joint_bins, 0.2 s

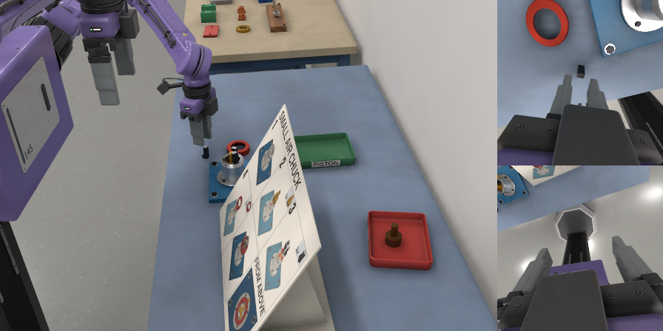R joints 153 37 72 107 101 122 -157, 342 -107 422, 0 0 -100, 0 -100 0, 94. L joints 141 66 21 128 -66 -74 47, 388 300 61, 0 0 -100, -39 -92 0, 26. Torso joints 774. Base. Camera 632 -935 835, -9 82 -57, 100 7 -5

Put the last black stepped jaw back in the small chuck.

128 128 128 128 128 128 128 255 124 127 128 127 125 131 128 70 128 128 128 128
